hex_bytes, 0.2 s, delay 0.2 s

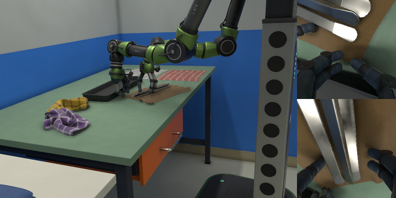R -34 380 1463, -10 96 -27, 68 -13 -72, 71, tips 0 -45 145, 12 42 147, -12 42 147. L -145 381 1440, 20 91 37, -42 42 -80, 12, tips 0 15 146, 12 -14 147, -12 -14 147. Base. Camera 1204, -1 28 96, 100 5 0

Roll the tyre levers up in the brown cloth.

7FE81F8047F38057FC75780080C800800800800800800800800800800800800800DB8800800800800800800800800800800800800
